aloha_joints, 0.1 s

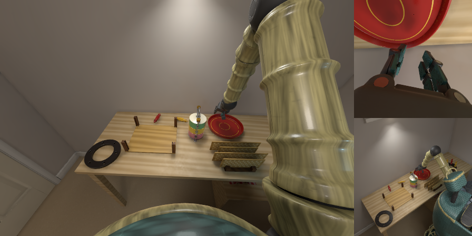R joints 134 6 -16 108 -18 15 39, 828 -447 136, 62 -19 -76, 48 86 18, 43. Torso joints 681. Base. Head -8 40. Camera 135 -12 699, 76 -11 -64, -14 -99 0
[2.346, 0.108, -0.279, 1.891, -0.319, 0.261, 0.682, 0.38, 0.681, 0.000, 0.000, 0.000, -0.139, 0.699]

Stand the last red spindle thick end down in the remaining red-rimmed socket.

[2.388, 0.088, -0.269, 1.897, -0.311, 0.221, 0.686, 0.38, 0.681, 0.000, 0.000, 0.000, -0.139, 0.699]
